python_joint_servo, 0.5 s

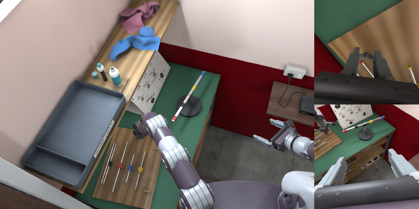R joints 14 -17 28 146 109 44 20, 357 -113 422, 64 51 -58, 67 -73 10, 94. L joints 29 83 1 66 -50 25 146, 492 509 60, 4 39 -92, -77 -58 -27, 33. Torso joints 862. Base. Camera -132 237 1475, 51 10 -86, 4 -100 -9
right.servo_j([0.249, -0.292, 0.493, 2.540, 1.911, 0.765, 0.348])
right.gripper.move(0.094)
left.servo_j([0.504, 1.454, 0.016, 1.155, -0.879, 0.429, 2.546])
left.gripper.move(0.033)
torso.move(0.862)
base.move(0.000, 0.000, 0.000)

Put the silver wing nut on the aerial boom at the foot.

left.servo_j([0.399, 1.397, 0.209, 1.157, -1.615, 0.594, 2.812])
left.gripper.move(0.024)
